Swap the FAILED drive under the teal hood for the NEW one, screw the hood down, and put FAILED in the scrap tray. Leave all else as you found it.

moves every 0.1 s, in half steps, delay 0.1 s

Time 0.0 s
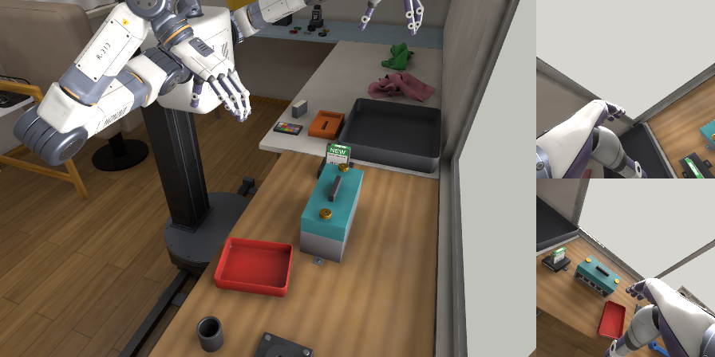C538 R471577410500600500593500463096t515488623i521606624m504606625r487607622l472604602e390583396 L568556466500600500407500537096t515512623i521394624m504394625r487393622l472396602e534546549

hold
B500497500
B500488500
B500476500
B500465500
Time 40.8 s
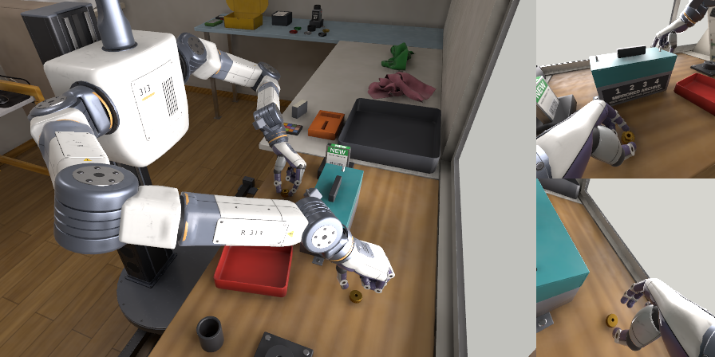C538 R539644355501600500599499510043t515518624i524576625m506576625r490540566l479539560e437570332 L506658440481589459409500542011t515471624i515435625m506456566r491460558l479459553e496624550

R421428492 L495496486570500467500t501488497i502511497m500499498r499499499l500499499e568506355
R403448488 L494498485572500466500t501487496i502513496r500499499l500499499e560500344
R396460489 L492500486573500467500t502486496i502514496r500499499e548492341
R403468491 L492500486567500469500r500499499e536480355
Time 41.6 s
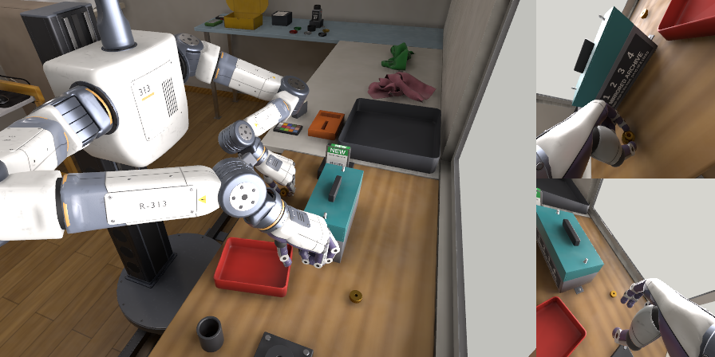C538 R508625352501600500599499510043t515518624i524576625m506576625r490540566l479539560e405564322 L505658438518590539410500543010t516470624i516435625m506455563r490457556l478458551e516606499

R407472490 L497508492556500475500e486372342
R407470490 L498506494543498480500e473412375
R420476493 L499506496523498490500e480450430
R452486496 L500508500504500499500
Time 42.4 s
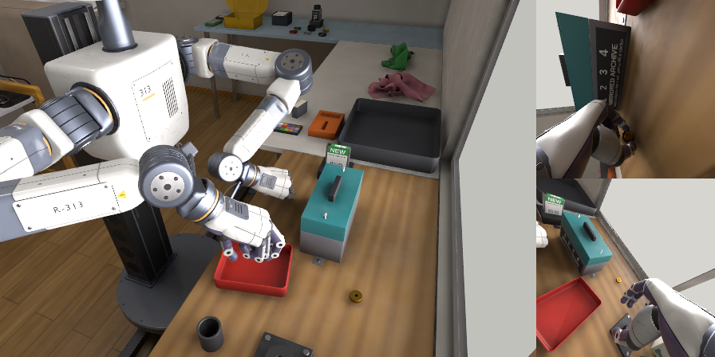C538 R487619350500600500599500510043t515518624i524576625m506576625r490540566l479539560e384570320 L506660438530571564409500542011t516471624i515435625m506455563r490457556l478458551e514586476

Lt500494499r500501501
Lm500500501r500501501
hold
hold
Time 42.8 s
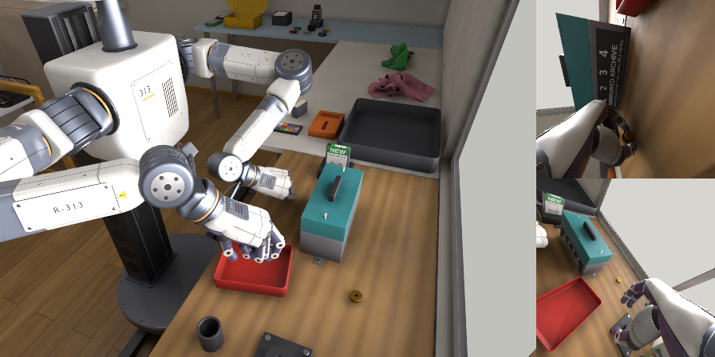C538 R487619350500600500599500510043t515518624i524576625m506576625r490540566l479539560e384570320 L505660438530571564409500542011t516471624i516435625m506455564r490458557l478459552e514586476

Lt500496499i500504499
Lt500499500i500501500
Lt500502500i500498500
Lt500503500i500497500
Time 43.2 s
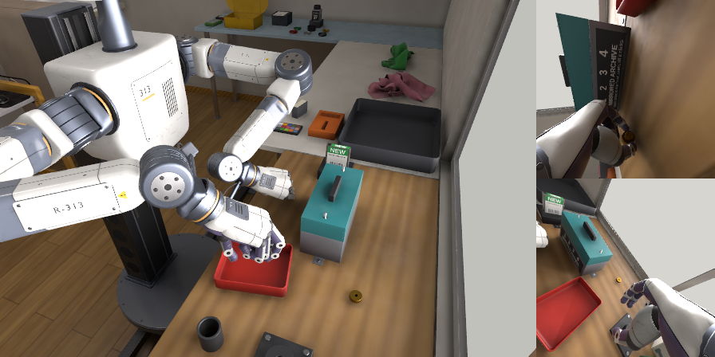C538 R487619350500600500599500510043t515518624i524576625m506576625r490540566l479539560e385570320 L505660438530571564409500542014t516473625i515433625m506455565r490458557l478459552e514586476

hold
Lt500503500i500499500m500500501r500500501l500500501
L498498501494500502500m500501502
L500496503480500510500t500501500m500501505r500500502l501502503
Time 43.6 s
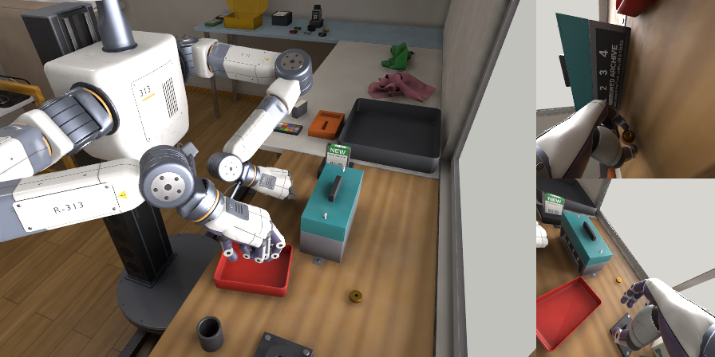C538 R487619350500600500599500510043t515518624i524576625m506576625r490540566l479539560e385570320 L505660438529573562409500542017t516476625i515432625m506456566r490458558l478459553e514586476

L503496508463500518500m500501505
L507496512448500524500m500501503r500500502l501501504
L508496514437500530500m500500502r500500502l500500502e528496639
L505496514433500531500m500500502l500500502e519502654
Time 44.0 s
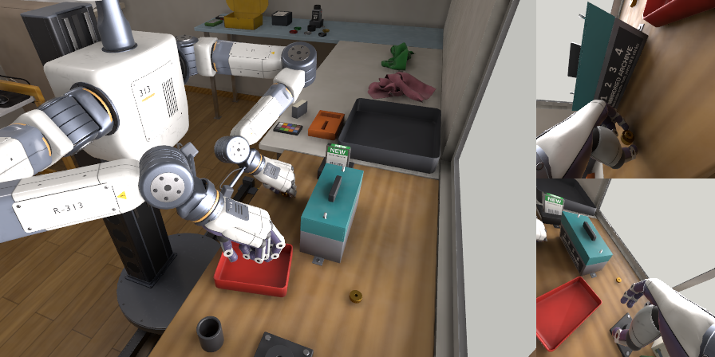C538 R487619350500600500599500510043t515518624i524576625m506576625r490540566l479539560e384569320 L506660439517591537409500542017t516476625i515431625m506457570r490458561l478461557e519586495

L505496514431500532500i500499500m500500502r500500502l500500502e504510665
L504500515431500532500m500500502r500500502e487526668
L508498514431500532500m500500502r500500502l501500502e469532671
L506502515433500531500t499500500r500500502e456534667
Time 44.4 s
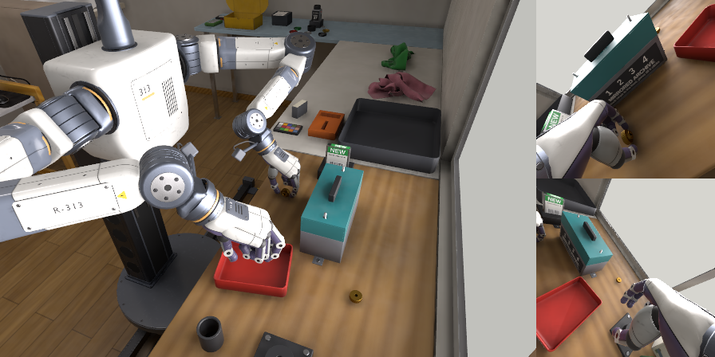C538 R487619350500600500599500510043t515518624i524576625m506576625r490540566l479539560e384569320 L506660440494599487409500542017t516476625i515430625m507457573r490458564l479461559e518589528

L506502515433500531500m500499501
L505504514431500532500r500501501
L507506512436500531500r500501501
L507508512445500527500
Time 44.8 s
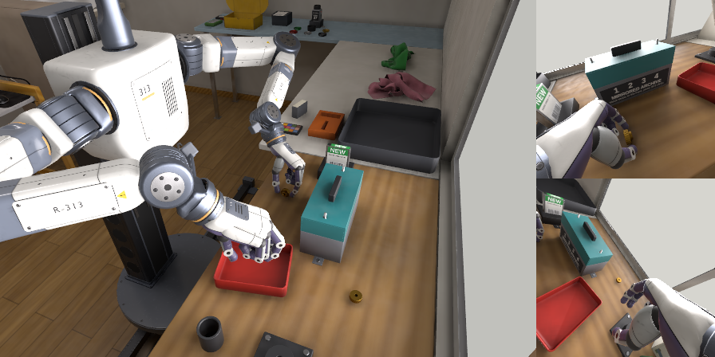C538 R487619350500600500599500510043t515518624i524576625m506576625r490540566l479539560e384569320 L506659440477584451409500542018t515476625i515430625m507456574r490459565l479461559e505597554

L504508509459500519500r500501501
L502506506477500510500
hold
hold
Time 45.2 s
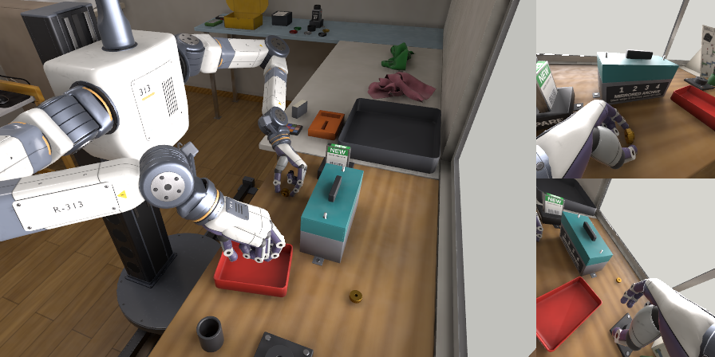C538 R487619350500600500599500510043t515518624i524576625m506576625r490540566l479539560e384569320 L507660441470571436410500543018t515476625i515430625m507456574r490460566l479461559e499601561

Lt500496500i499503500
Lt500494500i499504500
Li500505500
Lt500495500i500505500
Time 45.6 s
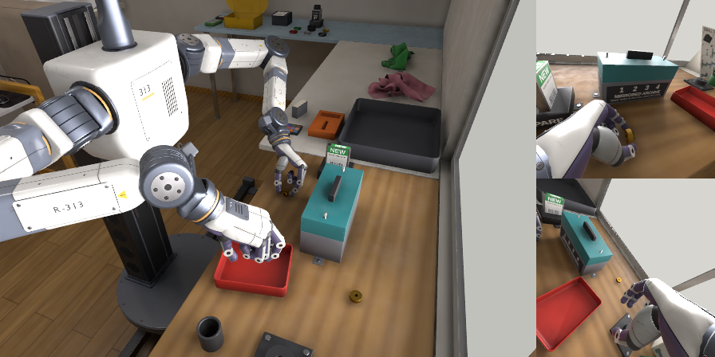C538 R487619350500600500599500510043t515518624i524576625m506576625r490540566l479539560e385569320 L507660441470571436409500542011t515471625i515434626m507456574r490460566l479461559e499601561

Lt500498499i500502499
Lt501493498i501507498m500500499r500500499l500500499
Lt501488496i502512496m500500497r500500497l500500497
Lt501486496i502514496
Lm500500497r500500497l501499497
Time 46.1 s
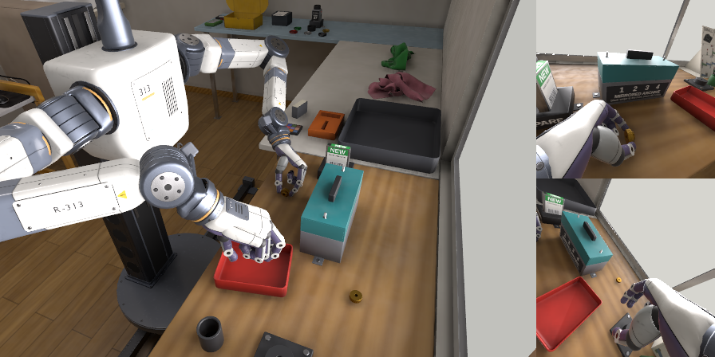C538 R487619350500600500599500510043t515518624i524576625m506576625r490540566l479539560e385569320 L507660441470571436409500542010t515470624i515435625m507456572r490460564l479461558e499601561

Lm500500497r500500497
Lm500500497r500500497l501499498
L500494500504500499500m500500497r500500497l500500498
L499488498509500496500
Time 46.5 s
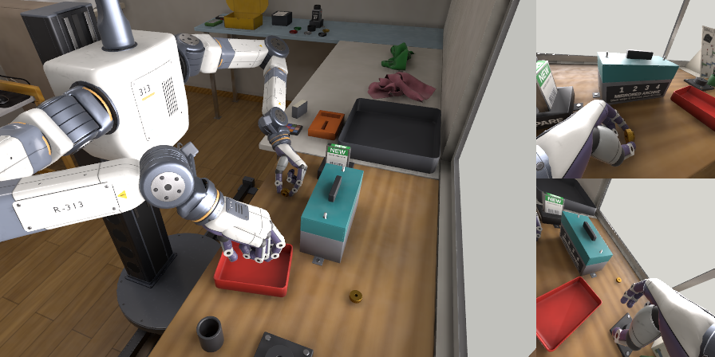C538 R487619350500600500599500510043t515518624i524576625m506576625r490540566l479539560e385569320 L507660441470572437409500542010t515470624i515435625m507456568r490460560l479460554e500601561

L500482497526500488500m500500497r500499497l500500498e529466473
L502482499544500479500e547452449
L501484502558500474500m500500497l500499498e559444425
L501490504564500472500e560450407
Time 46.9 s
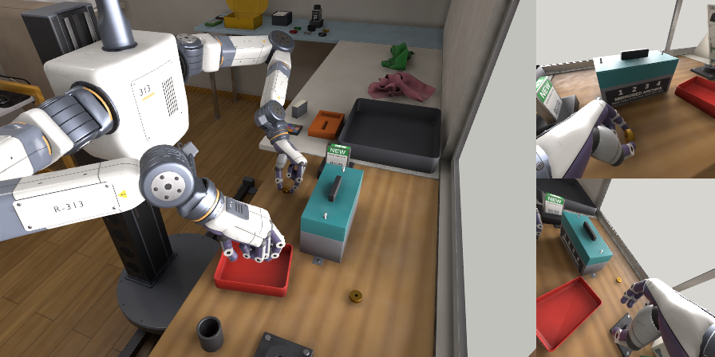C538 R487619350500600500599500510043t515518624i524576625m506576625r490540566l479539560e385569320 L507657442482591461409500542010t515470624i515435625m507456564r490459557l479459552e507593552

L503492508565500470500m500499498r499499499l500499499e558448391
L507494510567500469500
L511496514567500469500
L514500522569500468500t502486496r500498499
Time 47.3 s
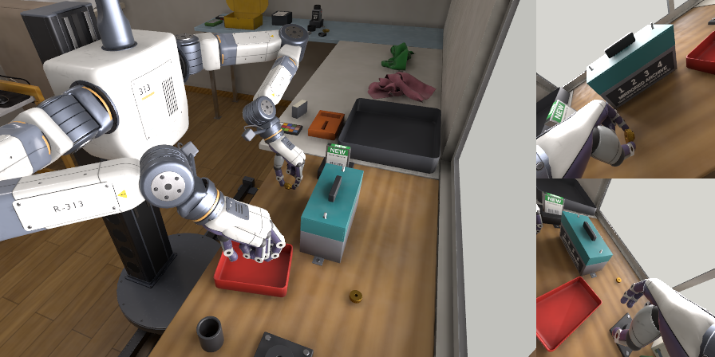C538 R487619350500600500599500510043t515518624i524576625m506576625r490540566l479539560e385569320 L510656446502600504409500542010t515470624i515435625m507455562r490458556l478459551e517584531

L517502530569500468500e523468385
L522506536567500469500e513470388
L525508539567500469500
L526510541567500469500
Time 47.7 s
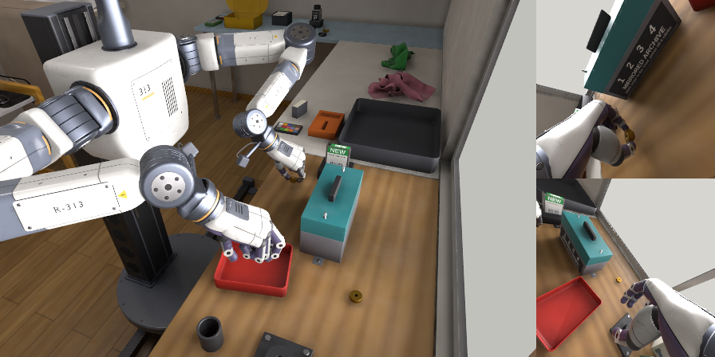C538 R487619350500600500599500510043t515518624i524576625m506576625r490540566l479539560e385569320 L515657455522586547409500542010t515470624i515435625m507455562r490457556l478459551e520579510

L520514533552500476500
L513518523535500483500
L507518512518500491500
L502516503
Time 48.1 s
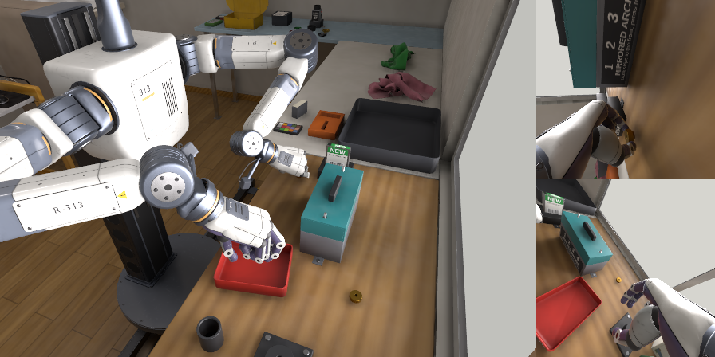C538 R487619350500600500599500510043t515518624i524576625m506576625r490540566l479539560e385569320 L518659460530571564409500542010t515470624i515435625m507455562r490457556l478459551e520581499

L500510500502500499500
hold
L500500500
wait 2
L500502500t500492498i501508498
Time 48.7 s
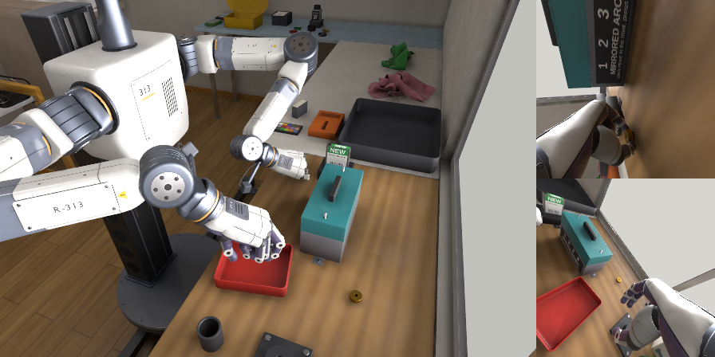C538 R487619350500600500599500510043t515518624i524576625m506576625r490540566l479539560e385569320 L518660460530571564409500542011t515470624i515434625m507455562r490457556l478459551e520582498

Lt500499500i500501500
Lt500502500i500498500
L500500500t500504500i500496500
Lt500509500i500492500m500501502r500501501l500501501
L500498500t500520500i500481500m500501506r500501502l501502503
L500486500t500529500i500472500r500502506l501502505
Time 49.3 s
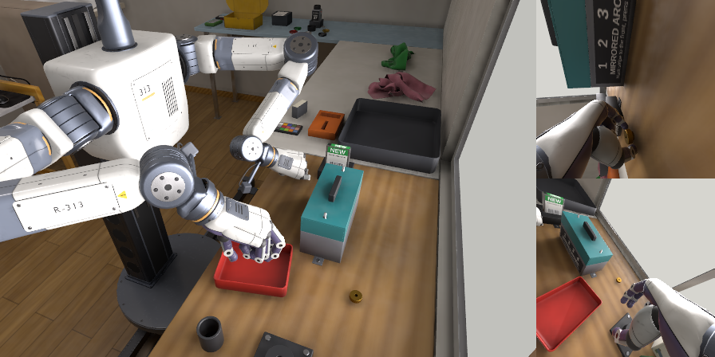C538 R487619350500600500599500510043t515518624i524576625m506576625r490540566l479539560e385569320 L518660460530571564409500542027t515481625i515423625m507456565r490458557l478460552e520582498

L500468500498502501500t500527500i500476500m499500506r500501504e501472512
L499440498488514507500t500517499i500485499m499500506r500501506e500444543
L496416498477530513500r500501505l500500502e498422590
L495398496469542521500m500500503r500501503e486414636
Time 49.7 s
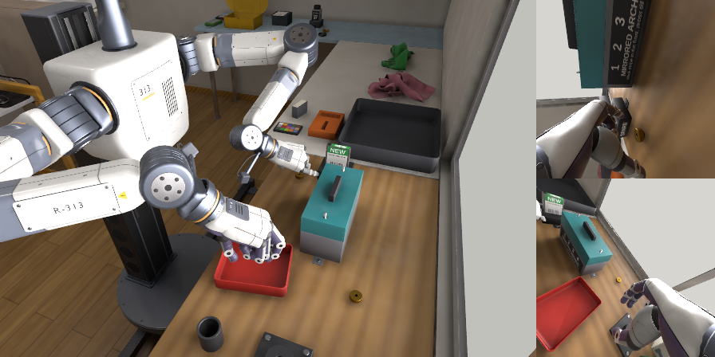C538 R487619349500600500599500510043t515518624i524576625m506576625r490540566l479539560e384569320 L517650459533576556414500551066t515508624i515398625m506456573r490460564l479461557e520573507

L495390496465550527500r500500502l500500502e467422668
L499394488466554531500e451442680
L503400480468556534500l500500502e440466666
L511414464474558535500e445484627
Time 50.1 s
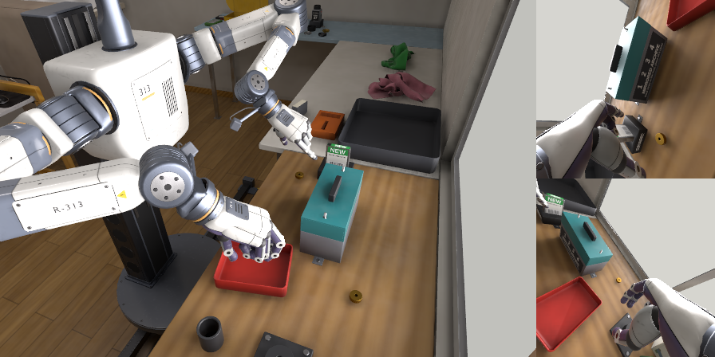C538 R487618350500600500599500510043t515518624i524576625m506576625r490540566l479539560e384569320 L517630456530592526437499578067t515508624i515398625m506456574r490460566l478461559e511560539

L520426447478562534500
L532446426483564530500
L540464407488566527500
L548484391493566523500
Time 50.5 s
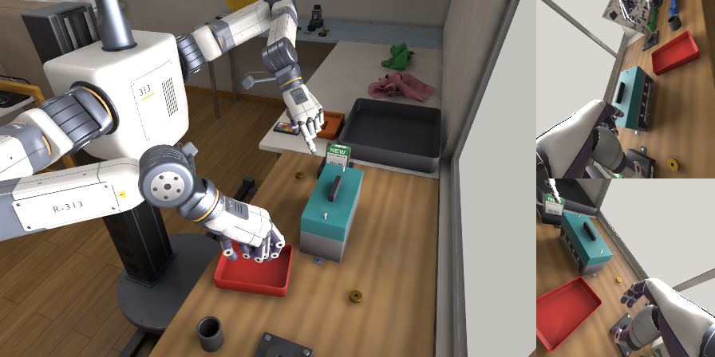C538 R487619350500600500599500510043t515518624i524576625m506576625r490540566l479539560e385569320 L522619440515599504481499598067t515508624i515398625m506456574r490460566l478461560e508560545

L552498383496564518500
L554506376498562517500
L549510380499560516500
L541508396501554514500
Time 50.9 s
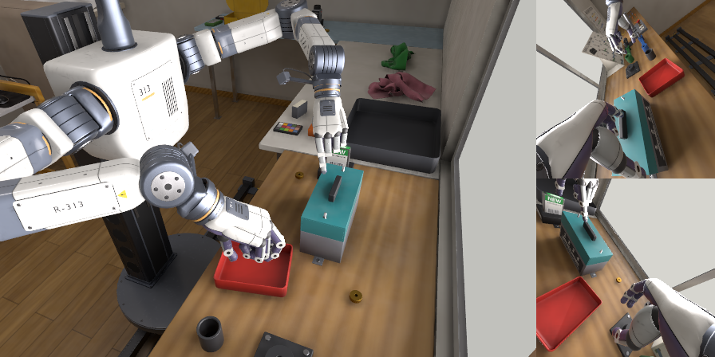C538 R487619350500600500599500510043t515518624i524576625m506576625r490540566l479539560e385569320 L532619416504600500522499597067t515508624i515398625m506456574r490460566l478461560e518567522

L531506419500544510500
L518502451501526504500
hold
hold
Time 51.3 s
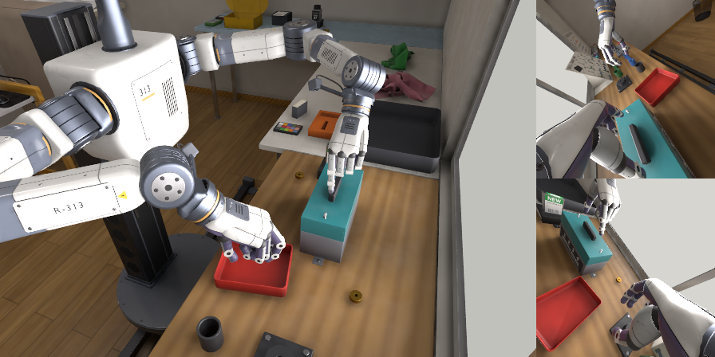C538 R487619349500600500599500510043t515518624i524576625m506576625r490540566l479539560e385569320 L535620407500600500538500593067t515508624i515398625m506456574r490460566l478461560e520573505

hold
hold
L500512500
L500524500e502506499
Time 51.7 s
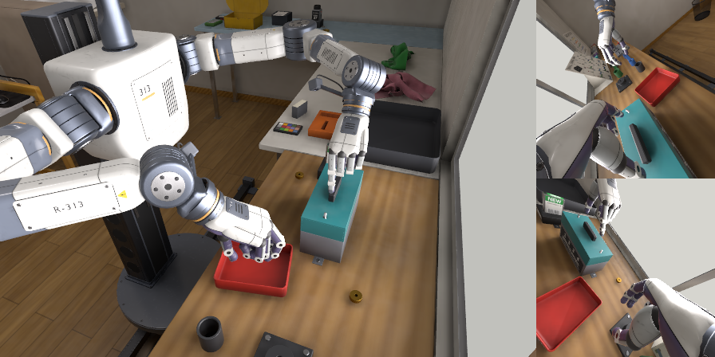C538 R487619350500600500599500510043t515518624i524576625m506576625r490540566l479539560e385569320 L535620408500600500537500593067t515508624i515398625m506456574r490460566l478461560e520574505

L500536500e501514502
L500540500e501516502
L500538500e501518502
L500530500e502516499
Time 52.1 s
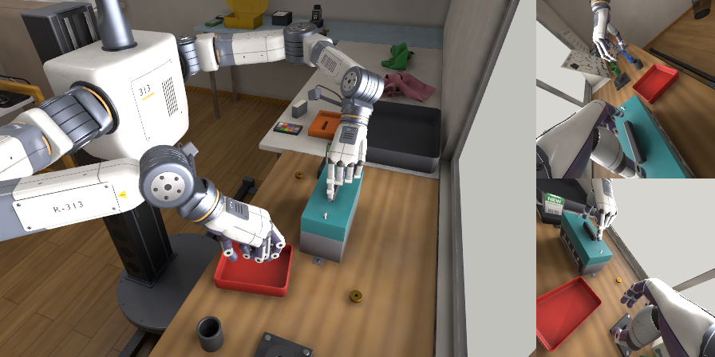C538 R487619350500600500599500510043t515518624i524576625m506576625r490540566l479539560e385569320 L535628408500600500537500593067t515508624i515398625m506456574r490460566l478461560e520576505

L500518500e500508503
hold
hold
hold
Lt500493501i500505501
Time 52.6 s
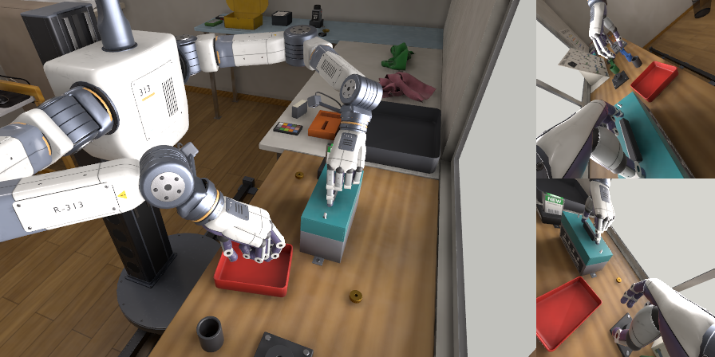C538 R487619350500600500599500510043t515518624i524576625m506576625r490540566l479539560e385569320 L535630408500600500537500593067t515508624i515398625m506456574r490460566l478461560e520577505

hold
Lt500495500i500505500
Lt500497500i500504500
Lt500502500i500503500
Li500504500
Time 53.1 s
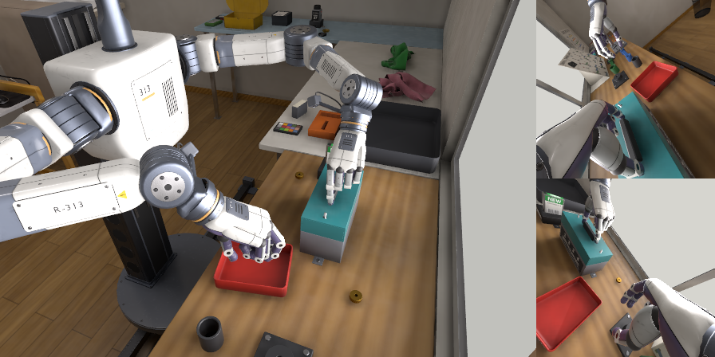C538 R487619350500600500599500510043t515518624i524576625m506576625r490540566l479539560e385569320 L535630408500600500537500593057t515503625i515406626m506456574r490460566l478461560e520577505

hold
Lt500501500i500503500
Li500504500
Li501500500
Lt500494501i500505501m500500499r500500499l501500499
Lt501485502i501513501m500500497r500500497l501500497
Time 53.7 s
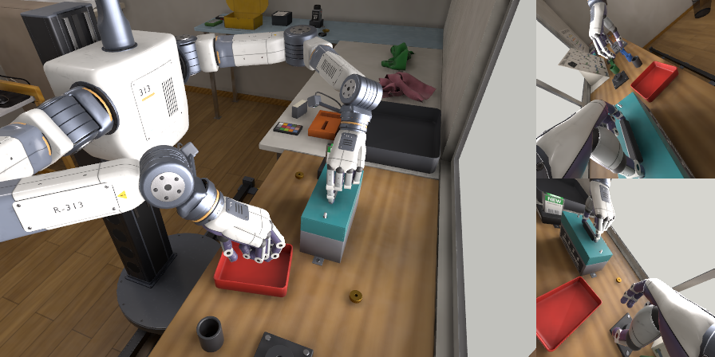C538 R487619350500600500599500510043t515518624i524576625m506576625r490540566l479539560e385569320 L535630408500600500537500593056t515504625i515410626m506456574r490460566l479461559e520577505

Lt500477501i501522499
Lm500500497r500500497l501500497
Lm500500497r500500497
Lt501480501m500500497r500500497l501500498
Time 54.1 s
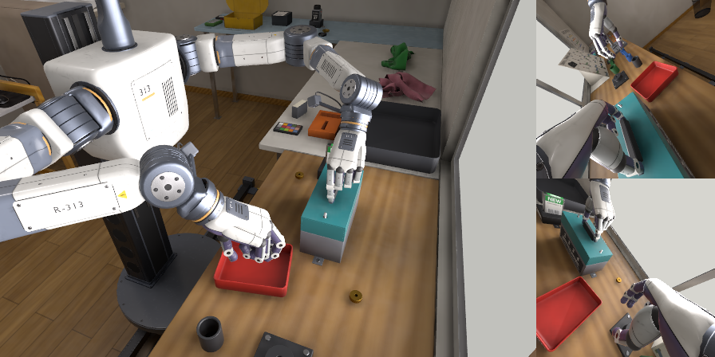C538 R487619350500600500599500510043t515518624i524576625m506576625r490540566l479539560e385569320 L535630408500600500537500593052t515501625i515411626m506456570r490460562l479461556e520578506

L500494500m500500497r500500497l500500498
L500482500m500500497r500500497l500500498
L499460498
L499434498t500480501m500500497r500499498l500499498
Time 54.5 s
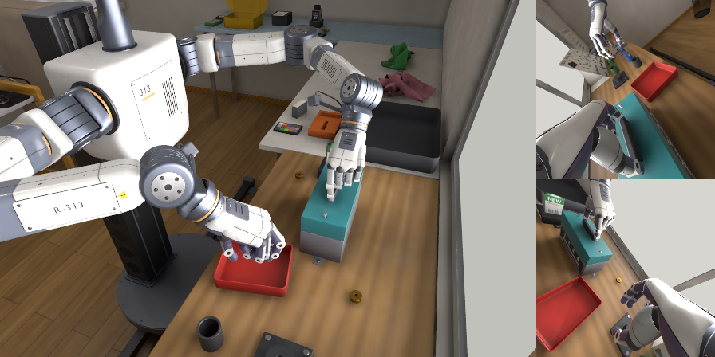C538 R487619350500600500599500510043t515518624i524576625m506576625r490540566l479539560e385569320 L535627408500600500537500593052t515501625i515411626m506456566r491460559l479461553e520576505

L492414503e495456504
L484402509e493446510
L458418527m500499498r499499499l500499499e492450536
L421452548e492466566
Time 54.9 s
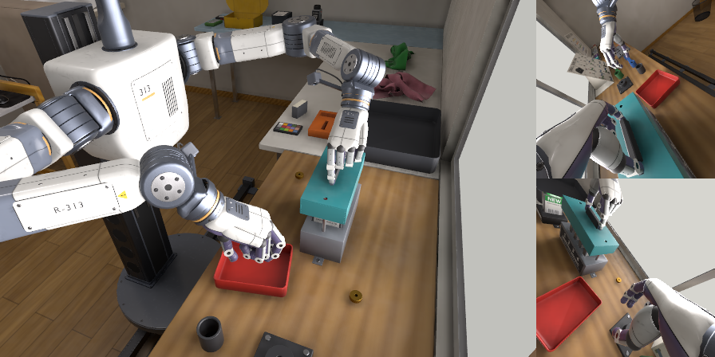C538 R487619350500600500599500510043t515518624i524576625m506576625r490540566l479539560e385569320 L533612409501600500537500593052t515501625i515411626m506456564r491459558l479460552e519567508

L396490564e491482587
L388518570i502521499r500499499l500499500e488490590
L408554557e490508570
L441594535e499532541
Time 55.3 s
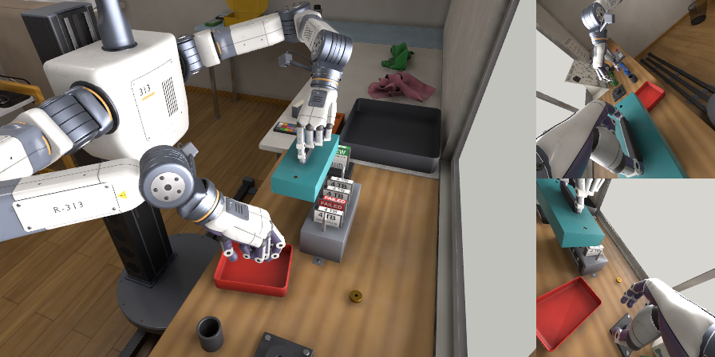C538 R487619350500600500599500510043t515518624i524576625m506576625r490540566l479539560e385569320 L513611421501600500537500593053t515501625i515411626m506455562r490458556l478458551e517565524

L474624515e506552515
L491638504e509558498
L498624501e508558494
L498600501e506546491
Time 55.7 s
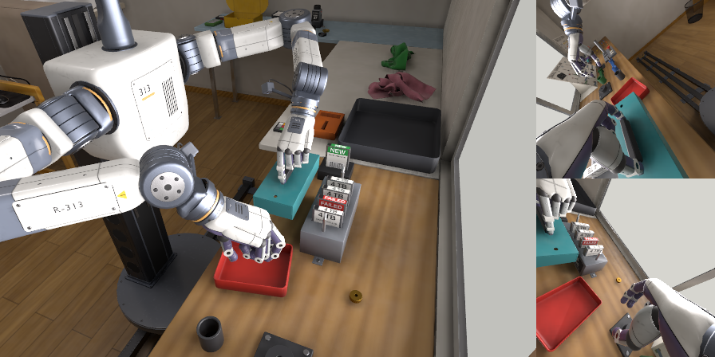C538 R487619350500600500599500510043t515518624i524576625m506576625r490540566l479539560e384569320 L508635424500600500537499593053t515501625i516411626m506455562r490458556l478458551e518576525

L500570500e504534495
L500546500e502522496
L500524500e501512494
Le500504497
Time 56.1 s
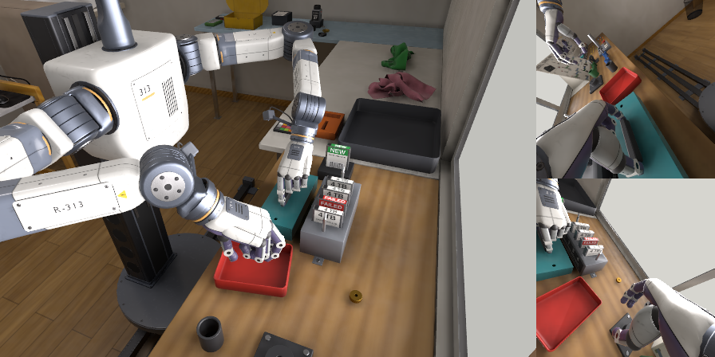C538 R487619350500600500599500510043t515518624i524576625m506576625r490540566l479539560e385569320 L508649424500600500537500593053t515501625i516411626m506455562r490458556l478458551e519581524

hold
hold
hold
Rt500494500i500506500m500506500 L500502500t501485501i500516499
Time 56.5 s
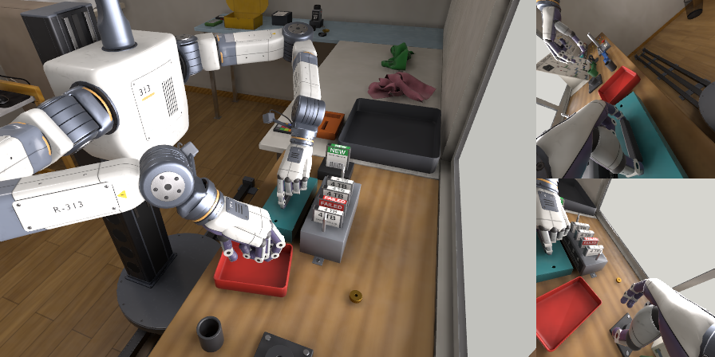C538 R487619350500600500599500510043t515518624i524576625m506576625r490540566l479539560e385569320 L508649424500600500537500593053t515501625i516411626m506455562r490458556l478458551e519581524

Rt500482500i500518500m500518500 L500500500t500495501i500505500
Rt500478500i500521500m500521500 L500486500t500501500i500499500
Ri500515500 L500464500t500503500i500497500
L500424500t500504500i500495501e496462508
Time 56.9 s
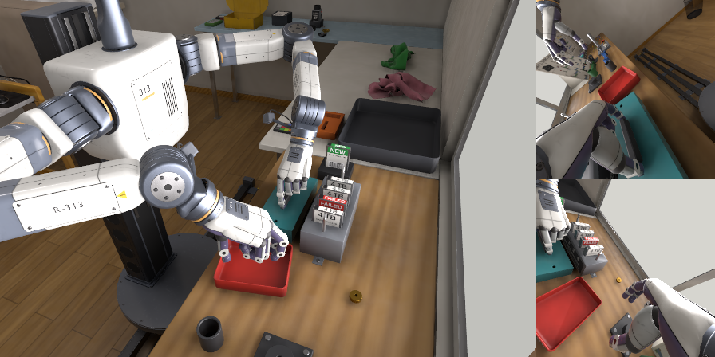C538 R487619350500600500599500510082t515498625i524596626m506596625r490540566l479539560e385569320 L508647424500600500537500593056t515503625i516410626m506455562r490458556l478458551e518580525

R502498503 L505396506500498500500t500507498i500489499m500501505r500501502l501502502e493450518
R519498521500506500500 L522392526500492500500t501503499m500502507r500502506l500501503e486450538
R539500545500512500500 L542408549500482500500m500501508r500500505l500502506e479458559
R560502572500518500500 L561442574500474503500m500500506r500500503e472478579
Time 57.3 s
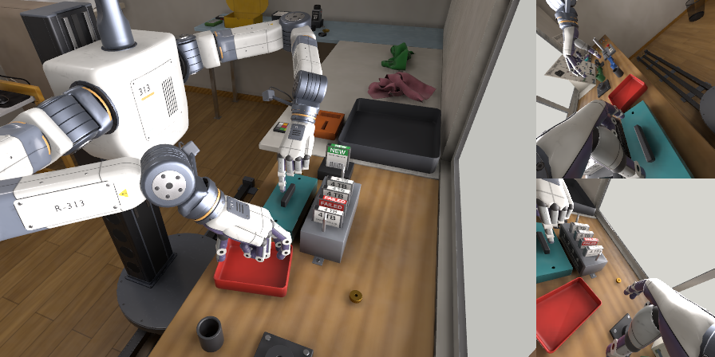C538 R489618352500600500600500508089t515494624i524599626m506599625r490540566l479539560e389567320 L510628427501600500534500594066t515508624i515399625m506457568r490459560l478460554e516571532

R575498589500522500500 L576470590500468503500m500500504r500500502l500500503e466494591
R580500595500524500500 L581490597501466502500m500500503r500500502l501500502e464506588
R581498594500524500500 L581494597502464499500t500501500r500500502e462506579
R580500592499524498500 L583494596502464499500r500500502e460508576
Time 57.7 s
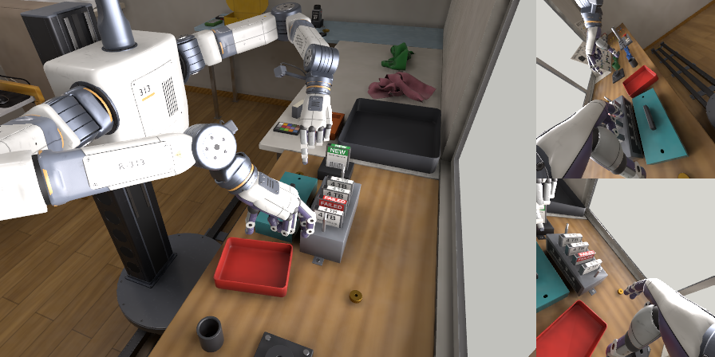C538 R503618369499600500600501493089t515494624i524599626m506599625r490540566l479539560e413556326 L525622444500600500513500599066t515508624i515398625m506457574r490459563l478461558e509571549

R580500592499524498500 L581494594500466500500l500500501e461506565
R580500595502524499500 L570496582500470500500r500501501
R580500595502526499500 L555496566500476500500r500501501
R581504594500526500500 L532498539502486499500
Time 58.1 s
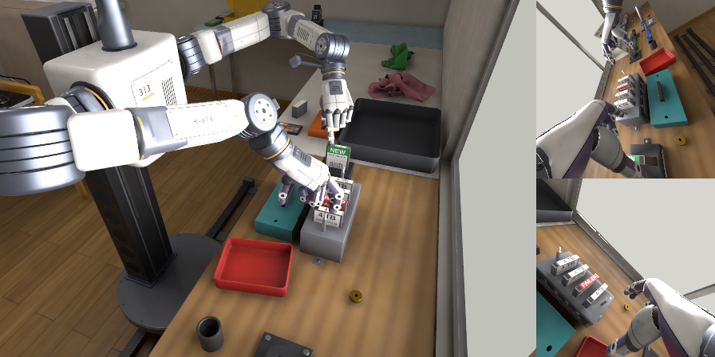C538 R519618387500600500597500477089t515494624i524599626m506599625r490540566l479539560e438550339 L539621461500600500491500600067t515509624i515398625m506457574r490460565l478461559e502572559

R574510587499522498500e602496591 L514498515502494499500
R555530566500516500500e577508572 L501500502
R533546537500510497500e549518545
R514540515
